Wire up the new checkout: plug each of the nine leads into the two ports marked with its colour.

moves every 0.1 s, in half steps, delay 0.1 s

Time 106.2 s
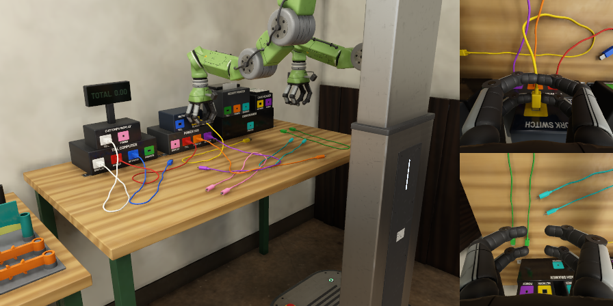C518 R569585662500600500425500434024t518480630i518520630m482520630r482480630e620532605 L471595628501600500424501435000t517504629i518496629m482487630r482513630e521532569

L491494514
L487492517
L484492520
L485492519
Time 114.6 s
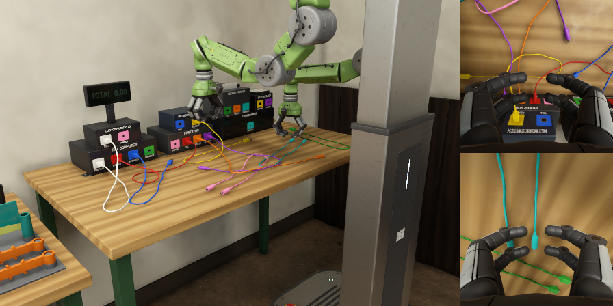C518 R559615647500600500410500543024t518480630i518520631m482520631r482480631e621535604 L476585602500600500425500434026t518521631i518479631m482479631r482521631e533536551

R500486500500502502500
R502498498
R502502498500500500500
hold
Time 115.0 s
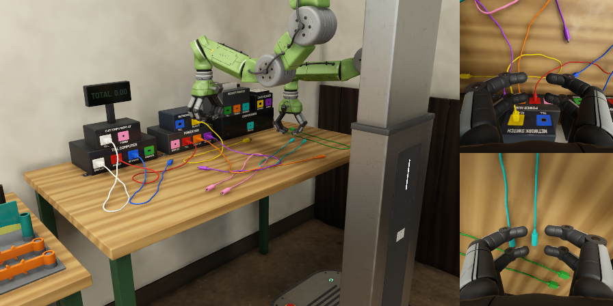C518 R559612647500600500410500544024t518480630i518520631m482520631r482480631e621535604 L476585602500600500425500434026t518521631i518479631m482479631r482521631e533536551

hold
R506518499500508500500
R508534498500512500500t500503500i500497500m500497500r500503500
R506542499500510500500t500504499i500496498m500496498r500504498
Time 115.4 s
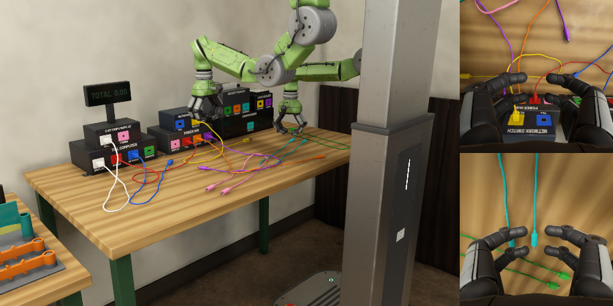C518 R559613647500600500411500545024t518480630i518520631m482520631r482480631e621535604 L476585602500600500425500434026t518521631i518479631m482479631r482521631e533536551

R502540500t500510496i500487494m500487494r500513494
R500530500t500501500i500497499m500497499r500503499
R500518500t500505498i500490496m500490496r500510496
R504510497t500496503i500505504m500505504r500495504
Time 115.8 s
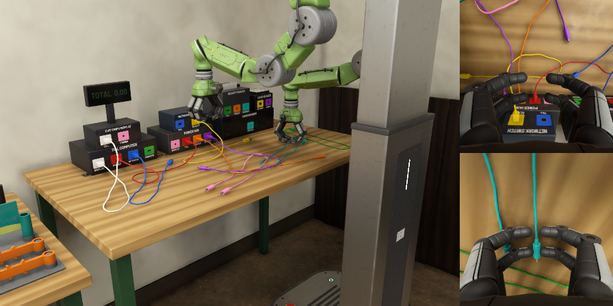C518 R559622647500600500413500549008t518487628i518512627m482512627r482488627e620537605 L476585602500600500425500434026t518521631i518479631m482479631r482521631e533536551

R502504498i500505503m500506504r500494504
Rm500507504r500492504
Rt500497501i500504501m500506503r500494503
Rt500503501i500498501m500500502r500501502
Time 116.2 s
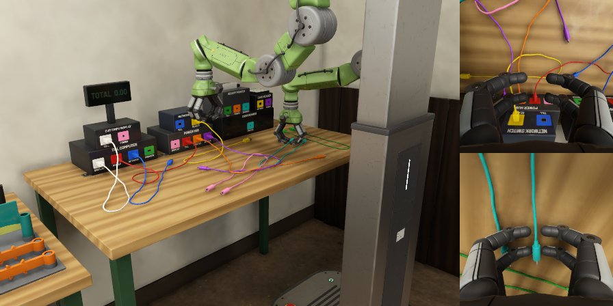C518 R559623647500600500413500549014t518485630i518515630m482516630r482484630e620537605 L476585602500600500425500434026t518521631i518479631m482479631r482521631e533536551

Rt500505501i500496501m500496501r500504501
hold
Rt500504500i500495500m500495500r500505500
Rt500503500i500495500m500495500r500505500
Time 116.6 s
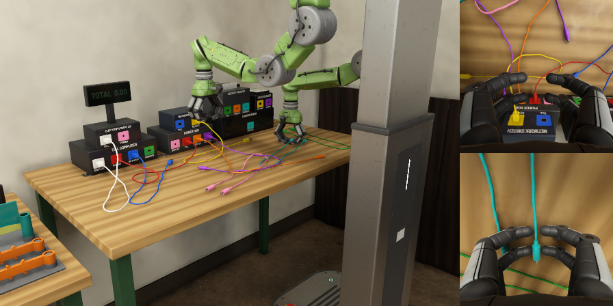C518 R559622647500600500413500549008t518489631i518513631m482514631r482486631e620537605 L476585602500600500425500434026t518521631i518479631m482479631r482521631e533536551

Rt500503500i500495500m500499500r500501500
Rt500503500i500495500r500499500
Rt500503500i500495500
Rt500504500i500495500
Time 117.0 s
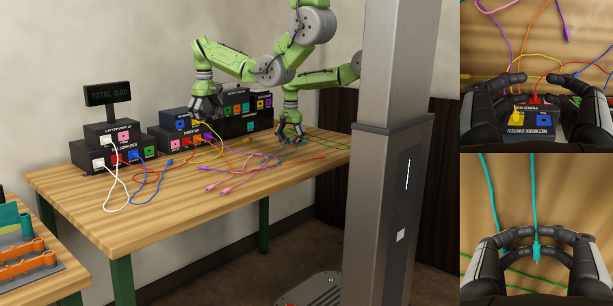C518 R559622647500600500413500549001t518492631i518509631m482513631r482487631e620537605 L476585602500600500425500434026t518521631i518479631m482479631r482521631e533536551

Ri500494500
Rt500505496i500491494m500491495r500510495
Rt500516487i500475480m500475482r500526482
Rt500524477i500465463m500465467r500536467
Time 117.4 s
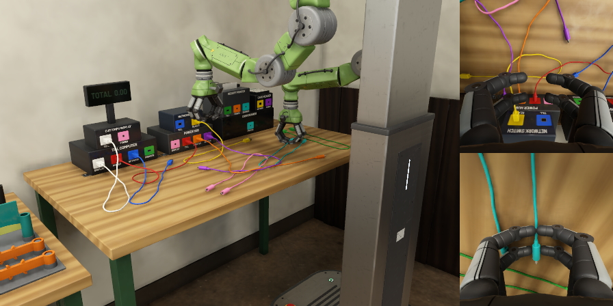C518 R559622647500600500413500549000t518493631i518508631m482512630r482487631e620537605 L476585602500600500425500434026t518521631i518479631m482479631r482521631e533536551

Rt500525476i500464460m500464463r500537463
Rt501523479i500466463m500464465r500536465
R502496500i500466464m500464467r500535468
R502490500
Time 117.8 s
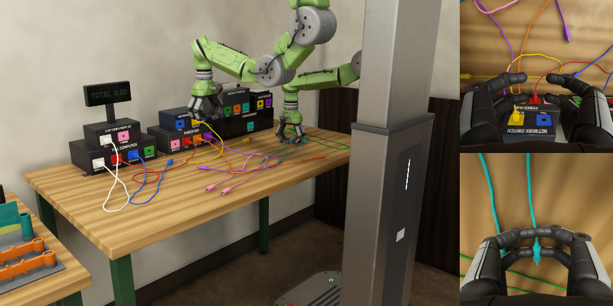C518 R559623647500600500413500549000t517496628i518504628m482511628r482490628e620537605 L476585602500600500425500434026t518521631i518479631m482479631r482521631e533536551

R502480500
R502472498i500466464
R502468498
R500468500
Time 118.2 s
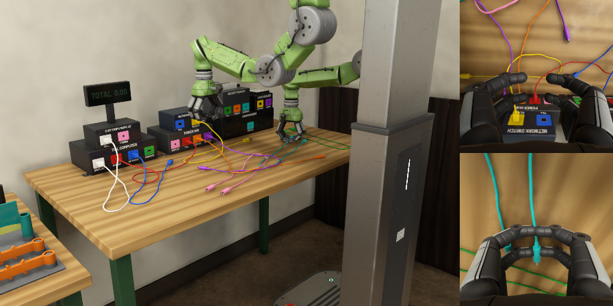C518 R560619647500600500413500549000t520496628i518504628m482511628r482490628e621536604 L476585602500600500425500434026t518521631i518479631m482479631r482521631e533536551

R502480500t498523479
hold
hold
Rt501523479
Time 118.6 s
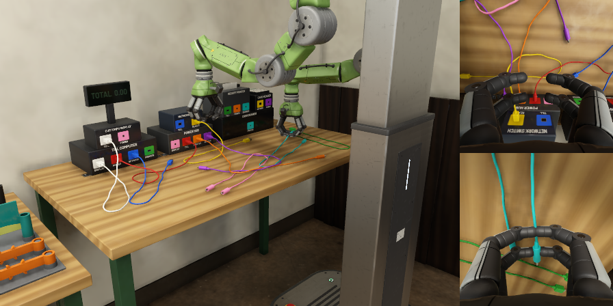C518 R560615647500600500413500549000t517496628i518505629m482511628r482490628e621535604 L476585602500600500425500434026t518521631i518479631m482479631r482521631e533536551

hold
R496496503500498500500
R482488514500488500500
R467480527500474500500e468506523 Le500498500
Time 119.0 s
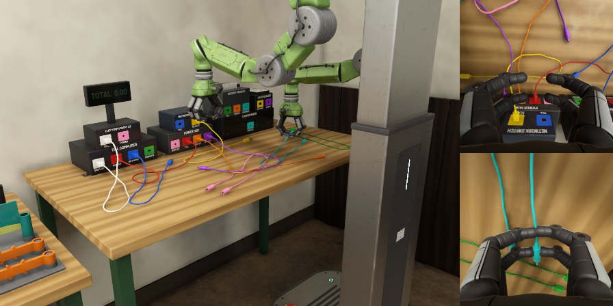C518 R559615647500600500413500549000t517496628i518505629m482511628r482490628e621535604 L476585602500600500425500434026t518521631i518479631m482479631r482521631e533536551

R456476537500452500500
R453474540500432500500
R455478540500422500500
R458488535500420500500
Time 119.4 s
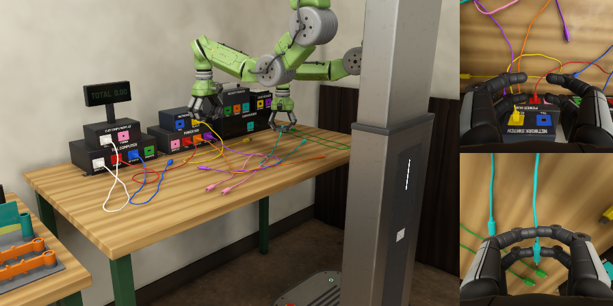C518 R550610654500600500402500517000t517496628i518505629m482511628r482490628e612536610 L476585602500600500425500434026t518521631i518479631m482479631r482521631e533535551

R462500534500420502500
R463512538500422502500
R460520543502428502500
R458520545502440502500
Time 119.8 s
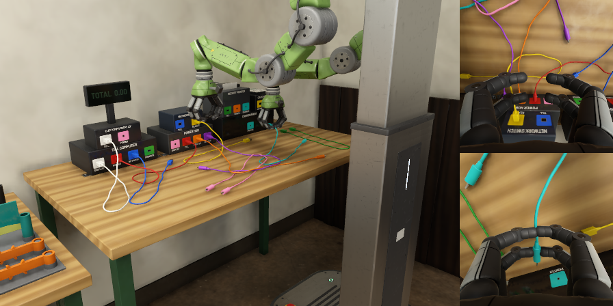C518 R542611662500600499408500460000t517496628i518505629m482511628r482490628e603535617 L476585602500600500425500434026t518521631i518479631m482479631r482521631e533535551

R467516537500462500500
R476510525500482500500
R490504512
hold
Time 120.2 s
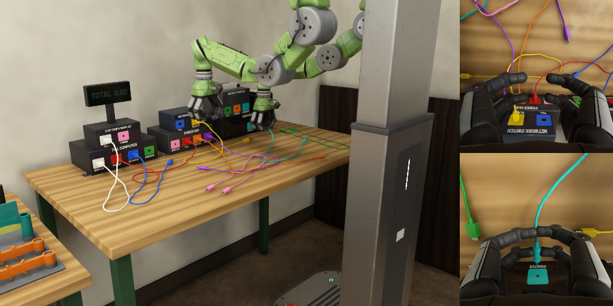C518 R534614670501600499425500434000t517496628i518505629m482511628r482490628e593533625 L476585602500600500425500434026t518521631i518479631m482479631r482521631e533535551

Re500498500 Le496508503
hold
hold
hold
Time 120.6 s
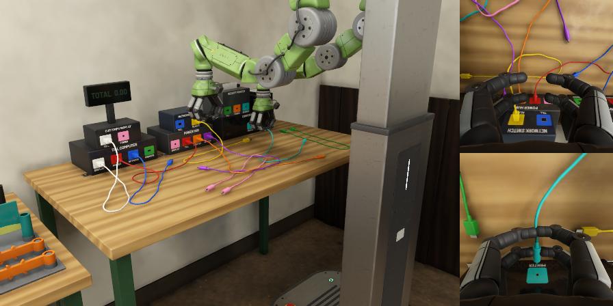C518 R534614671500600500425500434000t517496628i518505629m482511628r482490628e593533625 L476585602500600500425500434026t518521631i518479631m482479631r482521631e533537551

hold
hold
hold
R493500507
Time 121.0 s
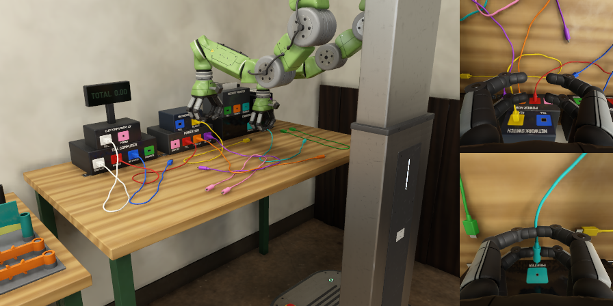C518 R533615671500600500425500434000t517496628i518505629m482511628r482490628e593533625 L476585602500600500425500434026t518521631i518479631m482479631r482521631e533537551

R487500517
R486500521500498500500
R487500517
R490498512
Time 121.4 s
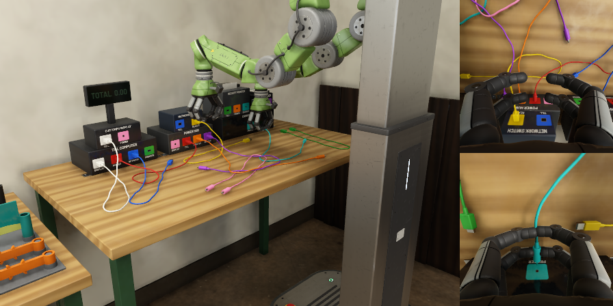C518 R531615674500600500425500433000t517496628i518505629m482511628r482490628e590531628 L476585602500600500425500434026t518521631i518479631m482479631r482521631e533537551

R493496507
R497498505
R499498504
R497496507
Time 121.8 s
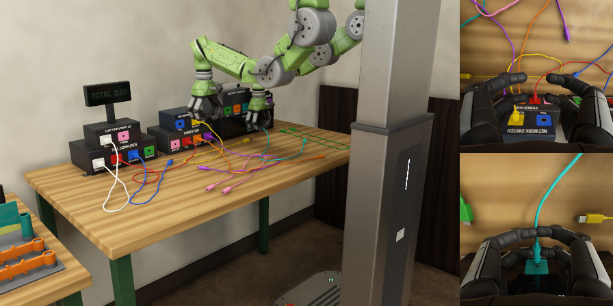C518 R529615676500600500426500433000t517496628i518505629m482511628r482490628e587530630 L476585602500600500425500434026t518521631i518479631m482479631r482521631e533537551

R495496507
R495498507
R493496507
hold
